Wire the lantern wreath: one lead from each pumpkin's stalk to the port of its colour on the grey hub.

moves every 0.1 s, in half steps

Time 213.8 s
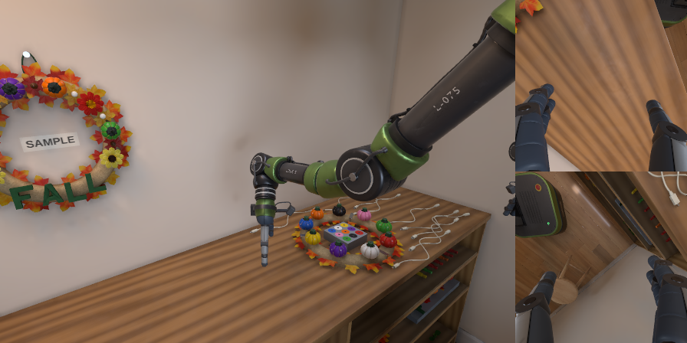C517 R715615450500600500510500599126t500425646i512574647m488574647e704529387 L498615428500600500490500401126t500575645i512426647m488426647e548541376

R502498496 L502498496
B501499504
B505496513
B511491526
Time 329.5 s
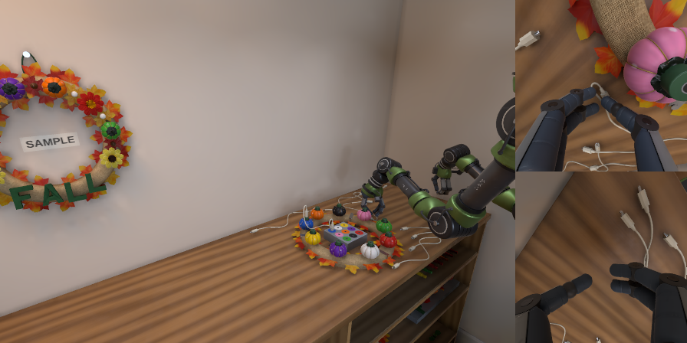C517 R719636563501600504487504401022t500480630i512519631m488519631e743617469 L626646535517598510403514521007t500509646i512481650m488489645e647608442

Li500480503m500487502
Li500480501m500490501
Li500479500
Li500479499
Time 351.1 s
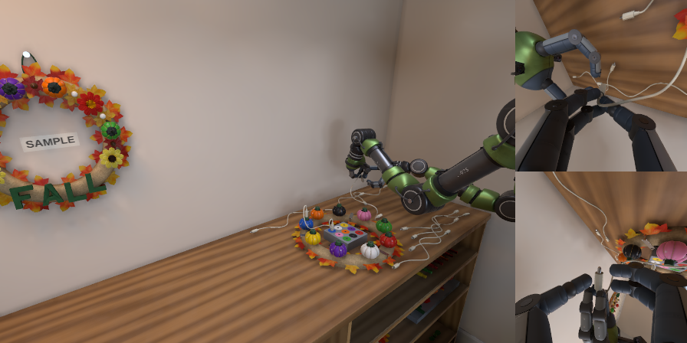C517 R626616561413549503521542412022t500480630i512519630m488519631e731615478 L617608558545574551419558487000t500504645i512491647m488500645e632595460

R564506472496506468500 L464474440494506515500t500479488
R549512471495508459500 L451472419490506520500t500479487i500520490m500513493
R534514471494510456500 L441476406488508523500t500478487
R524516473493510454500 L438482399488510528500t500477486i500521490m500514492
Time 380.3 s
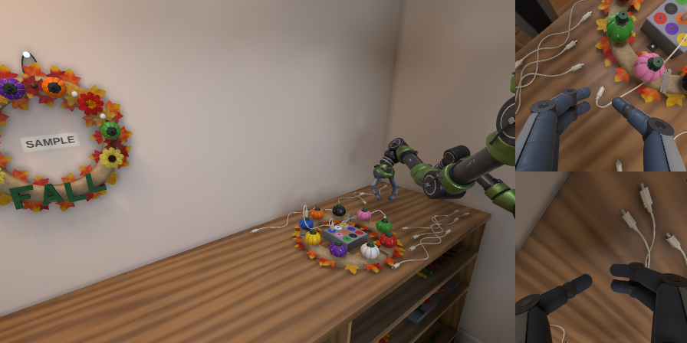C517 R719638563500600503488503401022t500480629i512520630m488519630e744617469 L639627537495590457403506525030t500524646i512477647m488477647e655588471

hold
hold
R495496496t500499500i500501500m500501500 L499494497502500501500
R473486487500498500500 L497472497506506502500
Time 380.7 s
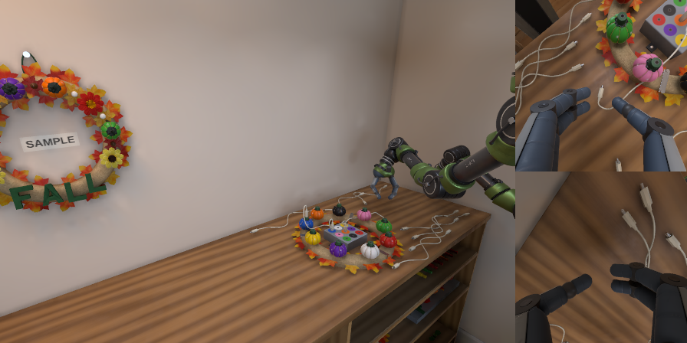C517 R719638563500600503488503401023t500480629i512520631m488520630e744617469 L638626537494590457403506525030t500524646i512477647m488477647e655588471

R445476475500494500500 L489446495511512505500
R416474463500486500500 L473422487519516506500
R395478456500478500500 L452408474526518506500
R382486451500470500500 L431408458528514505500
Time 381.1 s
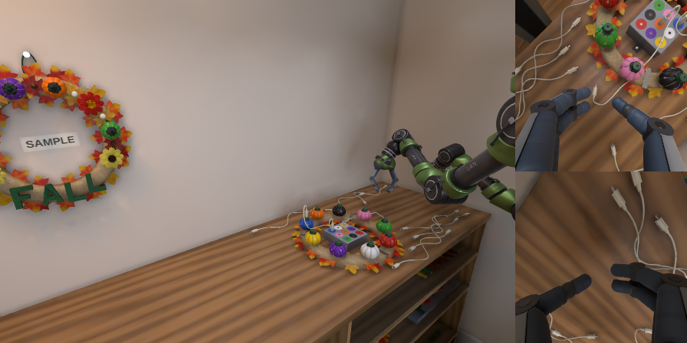C517 R706634558500600503495503400024t500479629i512520631m488520630e742617469 L634615535489594467406500533030t500524646i512477647m488477647e655592467

R374492448500464500500 L412412446530508502500
R371496446500458500500 L399424436531502498500
R369500446500456500500 L391434429530496495500
R369502446500454500500 L386446425530492491500
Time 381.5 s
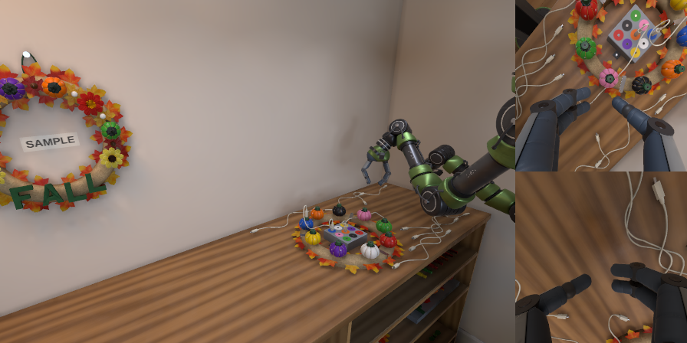C517 R689634551500600503515503401024t500479629i512520631m488520630e739617470 L621604527489598482406496534030t500524646i512477647m488477647e649598460

R369504446500454500500 L383454421528490490500
R369506446500452500500 L381462420529488488500
R369508446499452502500 L380468420528486490500
R371510446499452502500 L382476419530488495500
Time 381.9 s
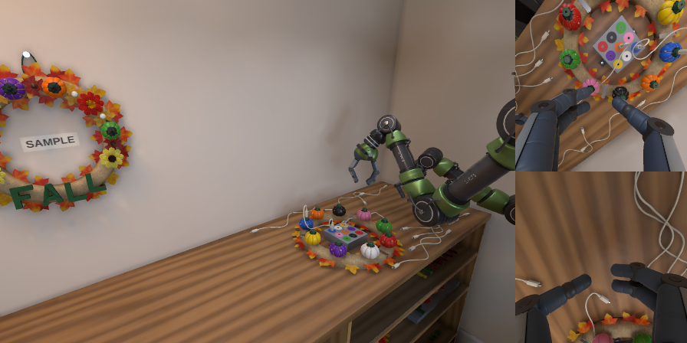C517 R665635542499600503542503409024t500479629i512520631m488520630e733616472 L600598514496600499404497527030t500524646i512477647m488477647e639602452

R373512447499454502500 L384482419533492503500
R378516449499456502500 L392490421537494511500
R384520450501460503500 L399496425536496517500
R399526456501468503500 L413508433533496520500
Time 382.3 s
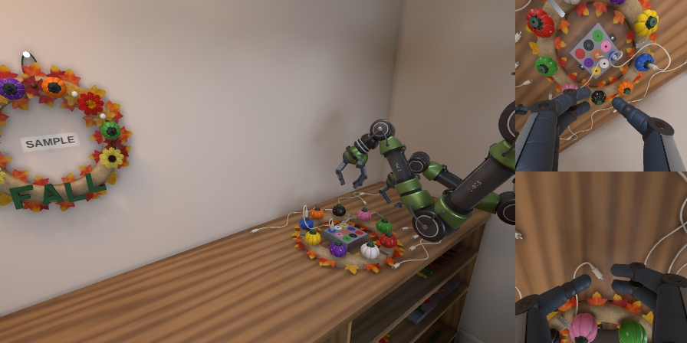C517 R646638534498600503562503422024t500479629i512520631m488520630e726614474 L583596503491598518403487522030t500524646i512477647m488477647e633607440

R416532463501476503500 L428516444528498520500
R444526474 L453516461520498515500
hold
R489504495500498500500
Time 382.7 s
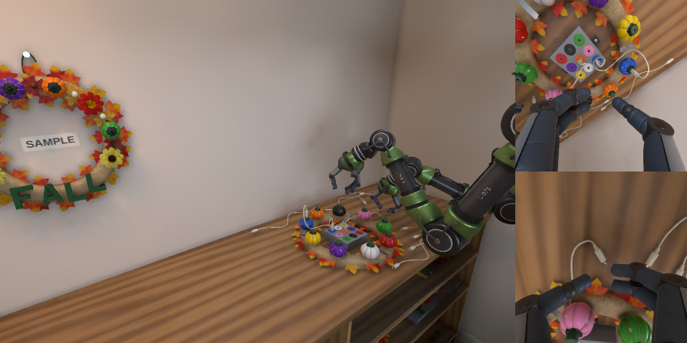C517 R637642530498600503568504427024t500479629i512520631m488520630e722613474 L575598497483595528404478519030t500524646i512477647m488477647e634612429

hold
hold
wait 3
R504500500
R506500500 L504500500
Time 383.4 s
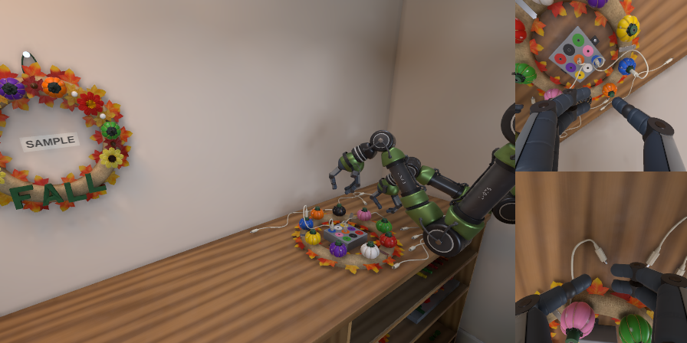C517 R637642530498600503568504427024t500479629i512520631m488520630e721613474 L575599497483594528405477519030t500524646i512477647m488477647e635612429

hold
hold
R503498499
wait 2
R502526501499498502500
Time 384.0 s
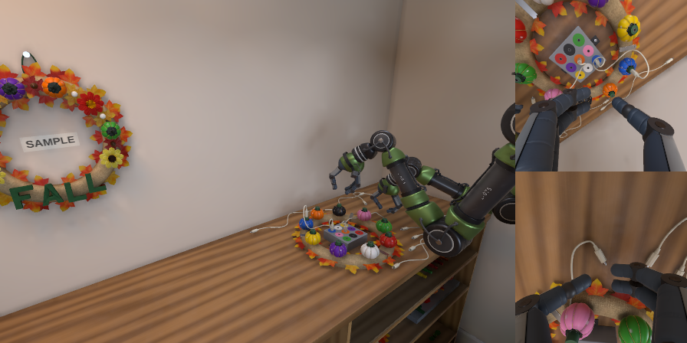C517 R637642530498600503568504427024t500479629i512520631m488520630e722613474 L575599497483595528405477519030t500524646i512477647m488477647e635612428

R502554501
R504574500
R503576499
R503564499
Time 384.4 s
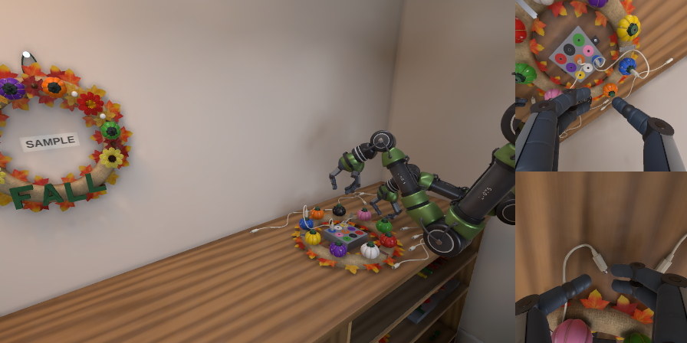C517 R637651530497600502569504427024t500479629i512520631m488520630e724614473 L575599497483595528405477519030t500524646i512477647m488477647e635612428

R503550499
R503530499
hold
hold
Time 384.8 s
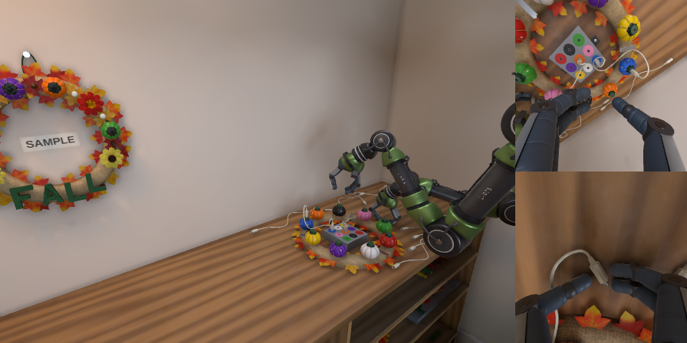C517 R637657530497600503569504428024t500479629i512520630m488520630e725614472 L575599497483594528405477519030t500524646i512477647m488477647e635612428

hold
R503506499t500504500i500496500m500496500
R502508501
Rt500504501i500496501m500496501
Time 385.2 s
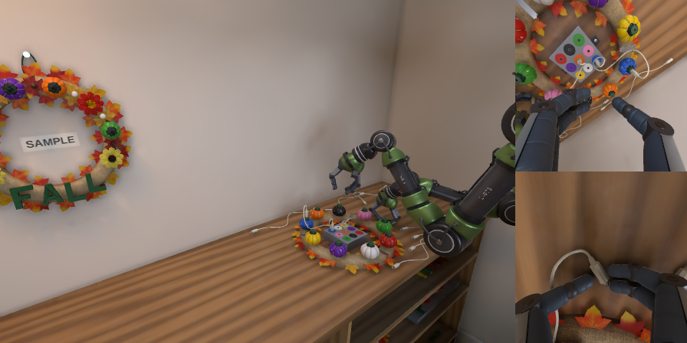C517 R637657530497600503569504428018t500482629i512517630m488517630e725614472 L575599497483595528405477519030t500524646i512477647m488477647e635612428

Rt500504501i500496501m500496501
Rt500504501i500496501m500496501
Rt500504500i500495500m500495500
Rt500504500i500495500m500495500 L502498501
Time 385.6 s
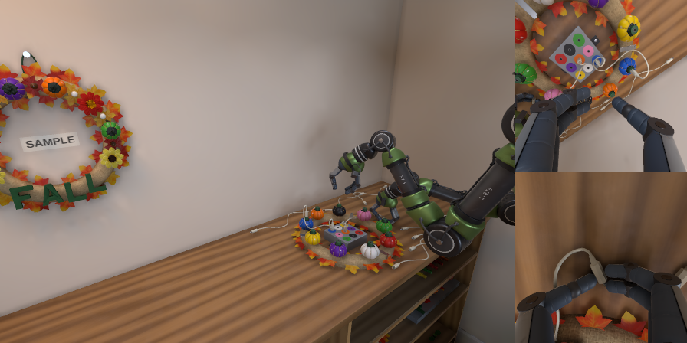C517 R637657531497600503569504428011t500486629i512513630m488513630e725614472 L575599497483594528405477519030t500524646i512477647m488477647e635612428

Rt500500501i500495500m500500501
Ri500495500m500501500
Rt500503499i500498499m500497499
Rt500507496i500496497m500494497
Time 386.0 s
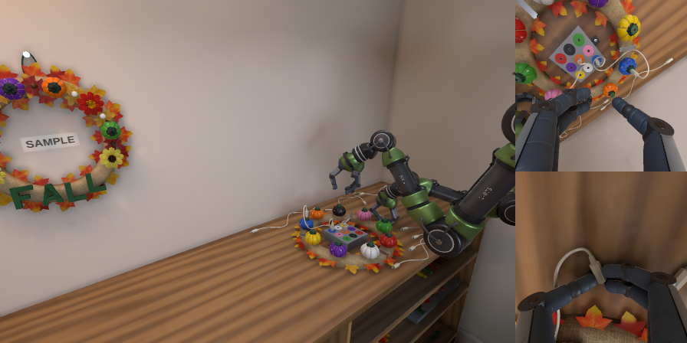C517 R637657531497600503569504428008t500486629i512510630m488512630e725614472 L575599497483594528405477519030t500524646i512477647m488477647e635612429

Rt500511494i500493496m500491496
R503506497
Rt500509495m500493497
R503498499500500500500
hold
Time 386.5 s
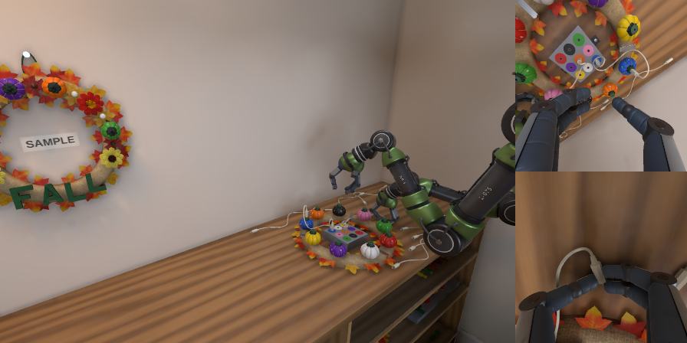C517 R637658530497600503569504428005t500488628i512510629m488510629e725614472 L575599497483594528405477519030t500524646i512477647m488477647e635612429

hold
hold
hold
hold
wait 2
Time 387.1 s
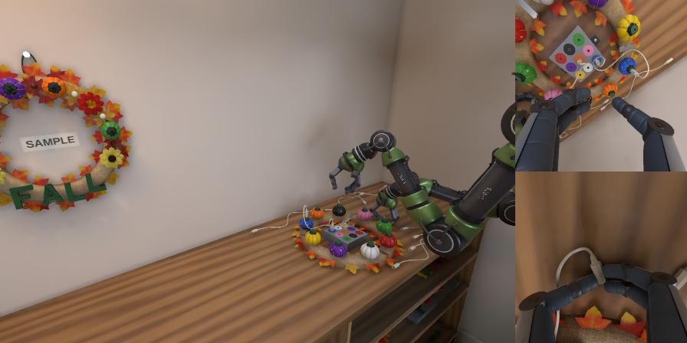C517 R637658530497600503569504428005t500488628i512510630m488510630e725614472 L575599497483595528405477519030t500524646i512477647m488477647e635612429

hold
Rt500507496i500495497m500495497
Rt500501499i500501499m500501499
Rt500494502i500507501m500507501
Rt500492502i500508501m500508501
Rt500492502i500508501m500508501
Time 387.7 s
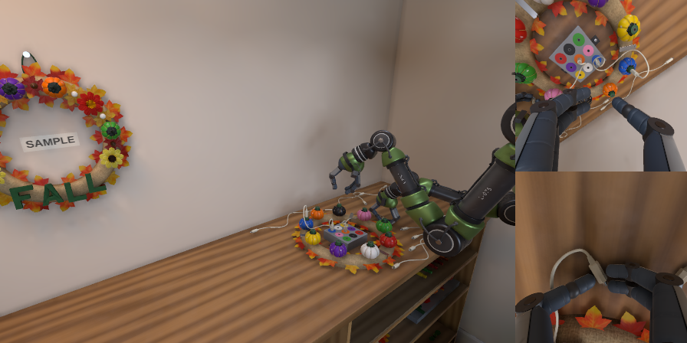C517 R637657530497600503569504428016t500483629i512516630m488516630e725614472 L575599497483595528405477519030t500524646i512477647m488477647e635612429

Rt500493501i500507501m500506501
Rt500495501i500505501m500504501
Ri500504501m500503501
Rt500499500i500501500m500501500
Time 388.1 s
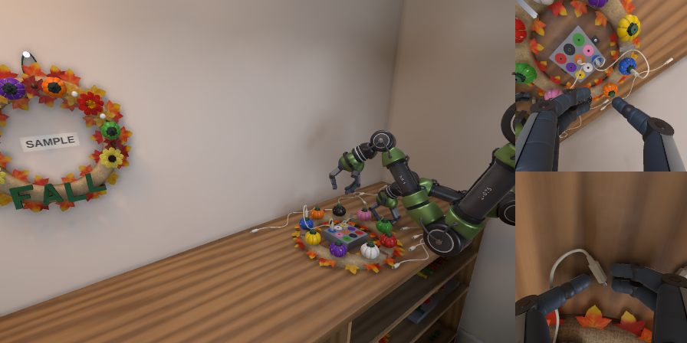C517 R637657531497600503569504428026t500478629i512521630m488520631e725614472 L575599497483595528405477519030t500524646i512477647m488477647e635612429

Rt500505498i500496499m500497499
R503504499t500510495i500493497m500493497
R506506500t500512494i500491497m500491497
R506506502t500498502i500502501m500501501
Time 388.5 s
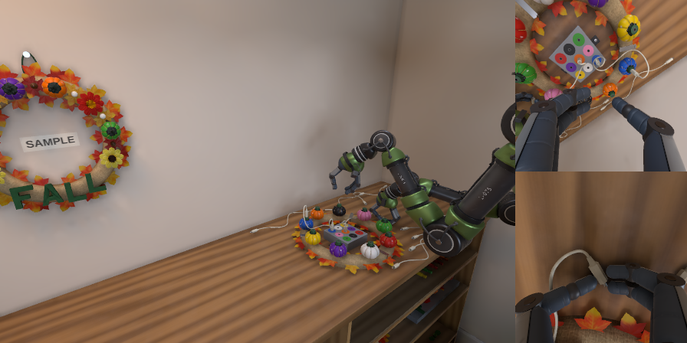C517 R638658531497600503569504428010t500487625i512514628m488514628e725614472 L575599497483595528405477519030t500524646i512477647m488477647e635612429

hold
Rt500492505i500507503m500506503
R504504500498500499500t500494503i500506503m500506503
Rt500494503i500505503m500505503
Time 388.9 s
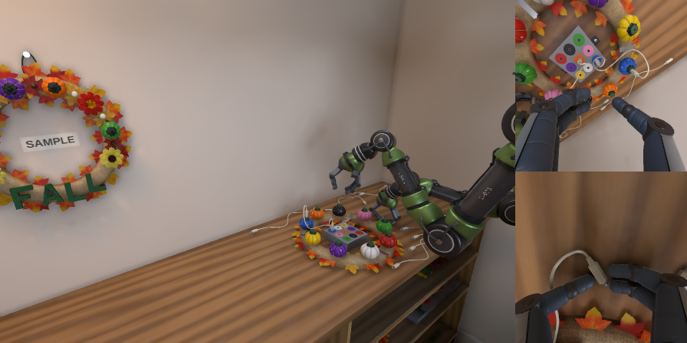C517 R638657531497600503569504428020t500482628i512518630m488518630e725614472 L575599497483594528405477519030t500524646i512477647m488477647e635612429

Ri500504503m500505503
Rm500503502
Rt500503501i500496501m500496501
R506508500
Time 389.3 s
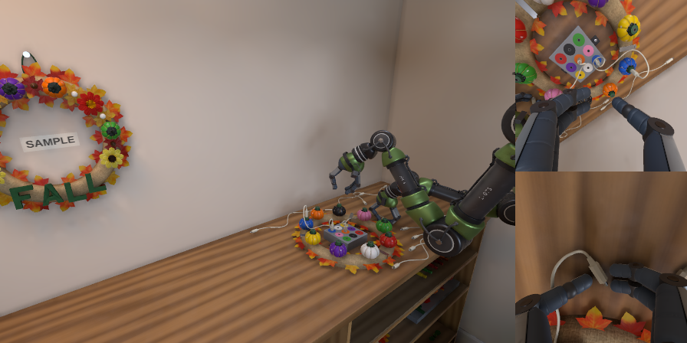C517 R638657531497600502569504428020t500481629i512518631m488518631e725614473 L575599497483594528405477519030t500524646i512477647m488477647e635612429

Rt500505500i500495500m500495500
Rt500505500i500495500m500495500
Rt500504500i500495500m500495500
Rt500504500i500495500m500495500
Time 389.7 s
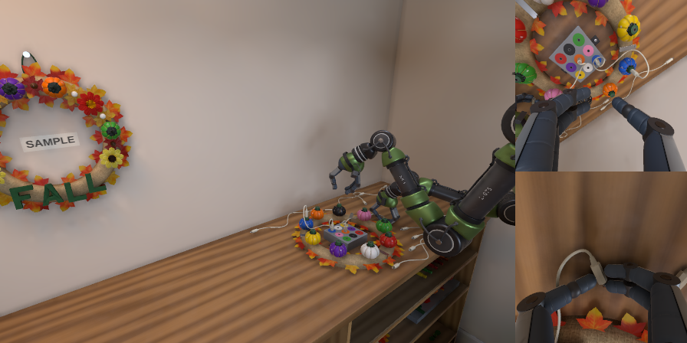C517 R638657531497600502569504428009t500486629i512512630m488512630e725614473 L575599497483594528405477519030t500524646i512477647m488477647e635612429

Rt500499501i500495500m500501500
Ri500498500
R505508498t500503499i500498499m500497499
Rt500508496i500495497m500493497
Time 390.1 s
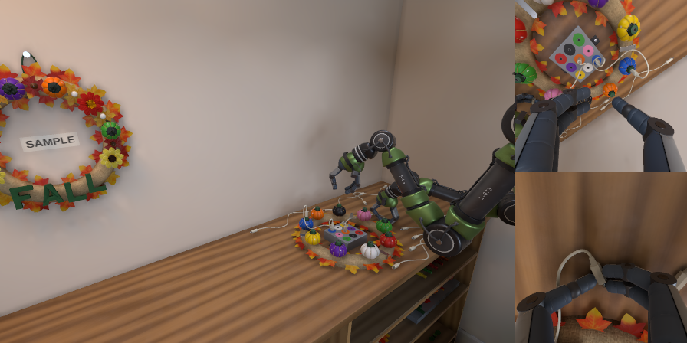C517 R638657531497600502569504428008t500486628i512510630m488512630e725614473 L575599497483594528405477519030t500524646i512477647m488477647e635612429

Rt500511494i500493496m500491496
hold
Rt500509495
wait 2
R500488500500502500500
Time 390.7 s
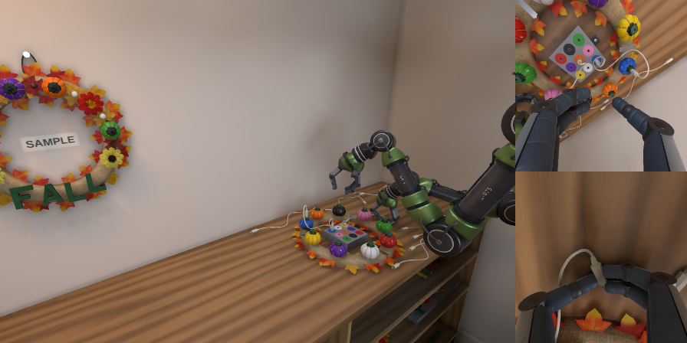C517 R638658531497600502569504428005t500488627i512510629m488511629e725614473 L575599497483594528405477519030t500524646i512477647m488477647e635612429

R494460504498504499500
R485434511493512501500
R474420515488522504500
R469422517481532503500
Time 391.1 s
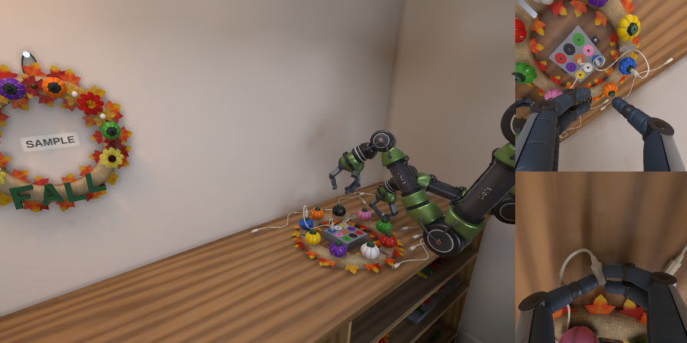C517 R636650532497600499565502424005t500488627i512510630m488511630e721613475 L575599497483594528405477519030t500524646i512477647m488477647e635612429

R464428520480538502500
R463436521478540502500 L509500504502502505500
R463442521477542503500 L522504514506502516500
R463446521477542503500 L539508525511504526500
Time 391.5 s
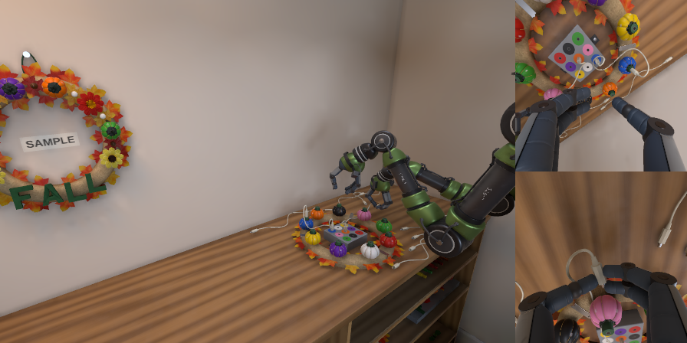C517 R630640535494599489548493412005t500488627i512510630m488511630e712608482 L576599498481594529405475520030t500524646i512477647m488477647e636613428

R463450521477544503500 L551512534513504531500
R465452522477544503500 L559514540515506537500
R465456522477544503500 L562516543518508540500
R466458520476542505500 L563518546519508543500
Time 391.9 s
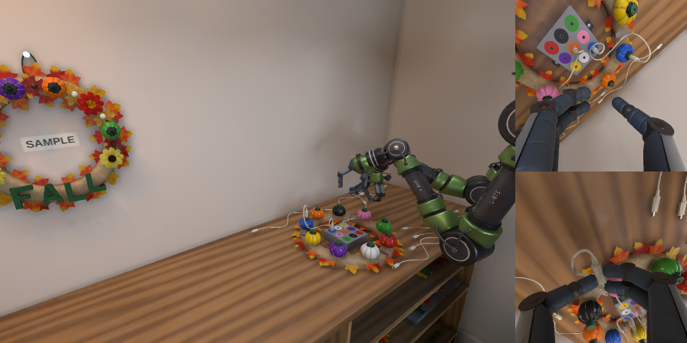C517 R624633539488597478526482405005t500488627i512510630m488511630e703602488 L583601504465586536412456519030t500524646i512477647m488477647e645616420

R464460520476542505500 L564518548518508544500
R464460520477542503500 L565518551520510545500
R466462520477544503500 L567520552520510545500
R466464520477544503500 L567520552520510545500
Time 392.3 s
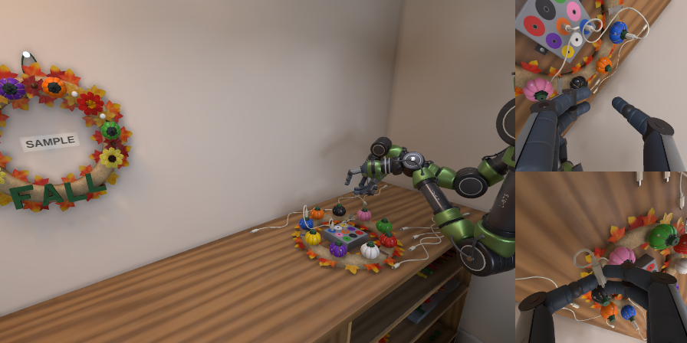C517 R618627542480593469505470405005t500488627i512510630m488511630e697595494 L592604512447572546426435517030t500524646i512477647m488477647e651617410

R466464518477544503500 L565520553520510545500
R466466518477544503500 L565520553520510545500
R466466518476542505500 L564520555520510545500
R466468518476542505500 L564520555520510545500
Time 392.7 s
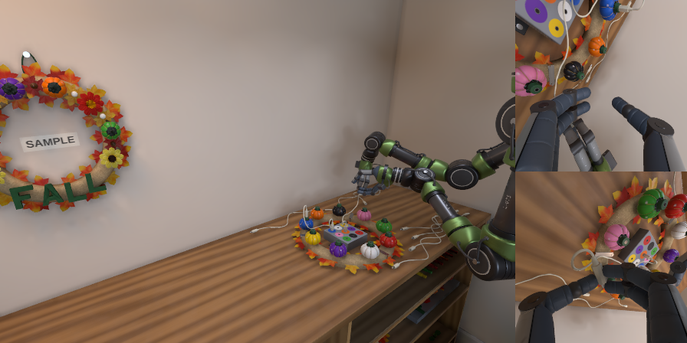C517 R612622544472589464485459410005t500488627i512510630m488511630e692589500 L600606520436554554443419513030t500524646i512477647m488477647e652618406

R468468519476542505500 L563520557520508545500
R469468517477542503500 L561520558519508547500
R469470517477542503500 L560520559519510547500
R470472516479540504500 L555518560518510544500
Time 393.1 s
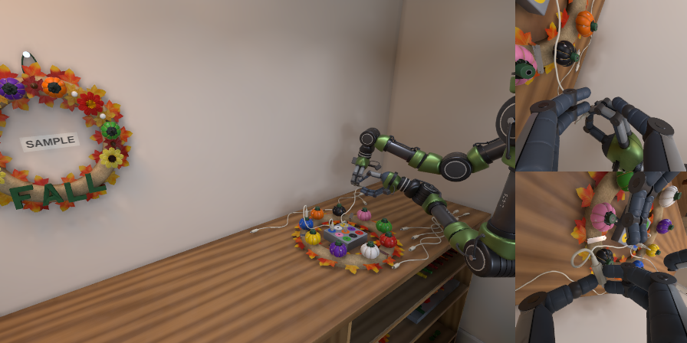C517 R606617547460583461465446423005t500488627i512510630m488511630e689582504 L611610530427528562468405505030t500524646i512477647m488477647e653618409

R472474514480538502500 L555518562519510543500
R478480510484528502500 L543516563518508540500
L526514567516508535500
R495494502496508500500 L511510557511506526500
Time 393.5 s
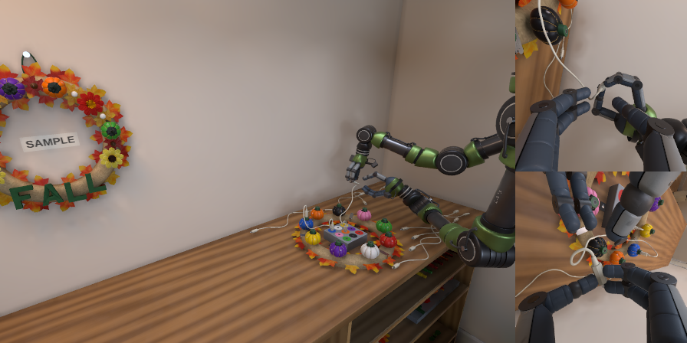C517 R602613549452578460454439436005t500488627i512510630m488511630e686577507 L617612541426506567490401497030t500524646i512477647m488477647e654616418

L504504536
R501496498 L502502516
hold
hold
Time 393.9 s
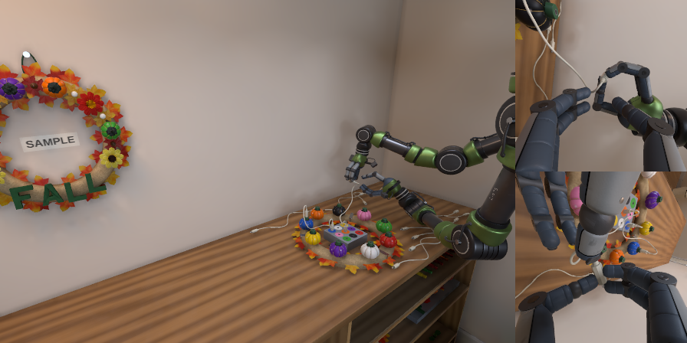C517 R601613550452578460453439437005t500488627i512510630m488511630e686577508 L618613546427499568496400495030t500524646i512477647m488477647e654615423

hold
hold
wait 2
L499498497
hold
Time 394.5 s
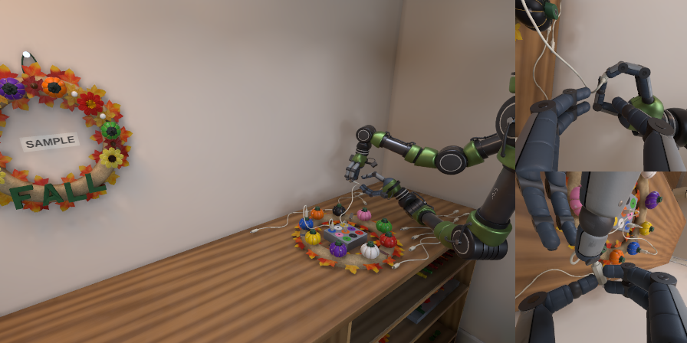C517 R601613550452578461453439437005t500488627i512510630m488511630e686577508 L617613546427500568496400495030t500524646i512477647m488477647e654615423

hold
hold
L498500499502498501500t500499500i500501500m500501500
L481502505504488506500t500497499i500502499m500503499
L463502511508478512500t500489496i500509497m500509497
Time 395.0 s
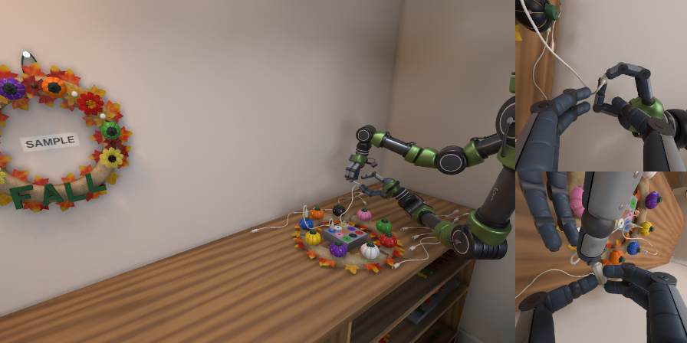C517 R601613550452578461453439437005t500488627i512510630m488511630e686577508 L617613546426499567497400494028t500523645i512478647m488478647e654615424

L460500512508478512500t500497499i500502499m500502499
L468498510507482509500t500490497i500508498m500508498
Lt500503503i500499502m500498502
L491496501t500495499i500504500m500504500
